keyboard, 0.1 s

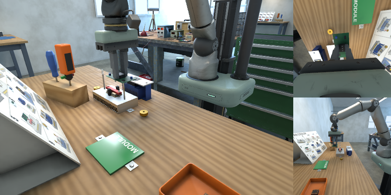R -82 161 519, -1 100 0, -75 -1 -67, 19. Base. Camera 321, -1 42 91, 100 2 0

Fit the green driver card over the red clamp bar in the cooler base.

> a7 r11 w19 x19
